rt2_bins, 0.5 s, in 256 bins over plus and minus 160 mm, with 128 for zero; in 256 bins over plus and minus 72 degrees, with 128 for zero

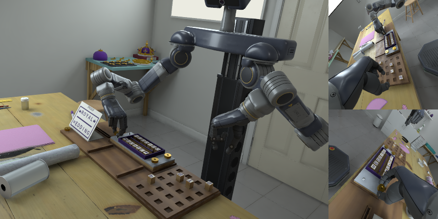R 466 -144 61, 0 0 -100, -3 100 0, 19, tips 15 28 124, 24 62 125, 6 63 126, -10 42 56, -22 42 51. L 416 330 184, 0 0 -100, -31 95 0, 13, tips 15 -27 124, 15 -67 126, 7 -44 74, -10 -40 66, -21 -39 59. Base. Camera 1062 742 530, -66 -69 -32, -74 66 10

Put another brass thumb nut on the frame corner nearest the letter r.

0 128 128 122 128 128 110 244 128 128 128 128 128 128 128 128 128 128 128 128 128 128 128 128 128 128 128 128 128 219 128 128 128 128 128 128 128 128 128 128 128 128 128 128 128 128 128 128
